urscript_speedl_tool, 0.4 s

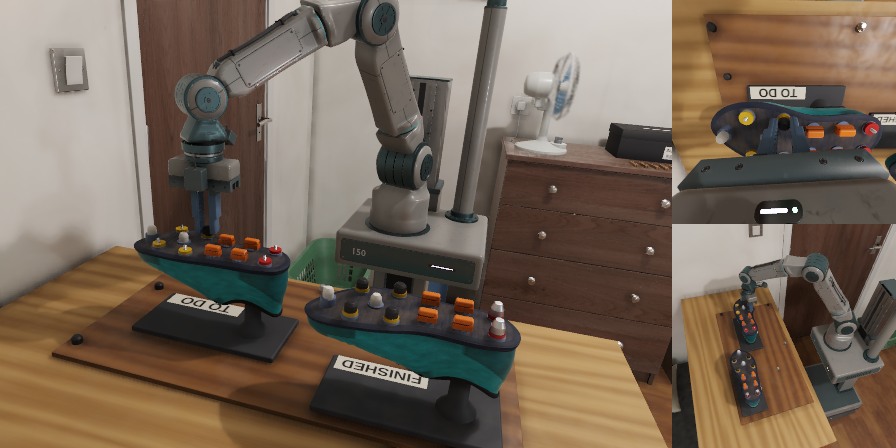R -210 322 798, 1 100 0, 98 -1 -18, 16. Base. Camera 1334, 2 36 93, 100 -6 0

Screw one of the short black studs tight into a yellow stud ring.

speedl(in_tool([0.001, 0.000, 0.000, 0.00, 0.02, -1.87]), a=5)
rq_move(183)
set_base([0.000, 0.000, 0.000])
